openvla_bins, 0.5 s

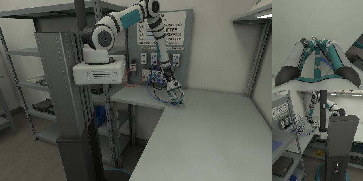R 302 72 1043, 36 93 -7, -53 27 80, 12, tips 0 -13 147, 13 -4 146, 9 11 148, -9 11 148, -12 -4 146. Base. Camera 530, -2 -93 -37

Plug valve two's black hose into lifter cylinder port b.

128 125 128 128 128 128 0 128 128 128 128 128 128 126 127 126 130 127 127 128 128 128 128 128 128
